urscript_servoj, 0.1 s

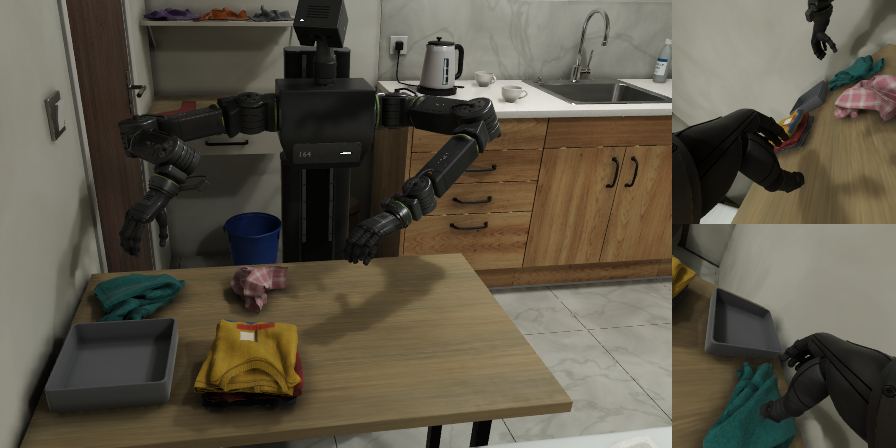R joints 75 71 -70 101 44 -81 71, 562 -445 914, 10 -9 -99, 75 -65 13, 61, tips 12 2 105, 18 76 105, 3 76 105, -10 77 103, -22 75 92. L joints 101 30 -121 88 8 6 91, 605 -6 882, 23 -41 -88, -44 76 -47, 46, tips 12 -10 104, 18 -69 105, 4 -69 105, -11 -69 102, -23 -70 92. Torso joints 610. Base. Camera 1717 -257 1489, -89 16 -42, 17 99 2
servoj([1.3101, 1.2413, -1.2240, 1.7683, 0.7764, -1.4096, 1.2373]) # right
rq_move(61) # right
set_thumb([0.012, 0.002, 0.105]) # right
set_index([0.018, 0.076, 0.105]) # right
set_middle([0.003, 0.076, 0.105]) # right
set_ring([-0.010, 0.077, 0.103]) # right
set_little([-0.022, 0.075, 0.092]) # right
servoj([1.7691, 0.5260, -2.1128, 1.5425, 0.1324, 0.1079, 1.5900]) # left
rq_move(110) # left
set_thumb([0.012, -0.010, 0.104]) # left
set_index([0.018, -0.069, 0.105]) # left
set_middle([0.004, -0.069, 0.105]) # left
set_ring([-0.011, -0.069, 0.102]) # left
set_little([-0.023, -0.070, 0.092]) # left
set_torso([0.610])
set_base([0.000, 0.000, 0.0000])

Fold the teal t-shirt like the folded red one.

servoj([1.3012, 1.2256, -1.2223, 1.6824, 0.7871, -1.4085, 1.2395]) # right
rq_move(65) # right
set_thumb([0.012, 0.003, 0.105]) # right
set_little([-0.023, 0.078, 0.090]) # right
set_thumb([0.012, -0.011, 0.104]) # left
set_ring([-0.010, -0.068, 0.102]) # left
set_little([-0.023, -0.070, 0.091]) # left
set_base([0.000, 0.000, 0.0001])
